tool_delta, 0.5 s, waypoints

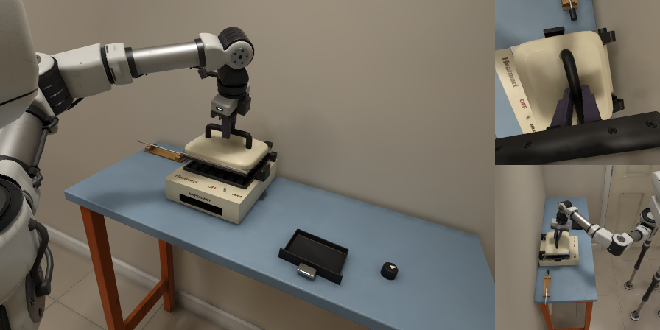R -25 300 724, -3 95 32, 40 -28 87, 15. Base. Camera 471, 4 48 88, 100 -8 0

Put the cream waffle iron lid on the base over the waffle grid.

R496494514500500500485 B500500500
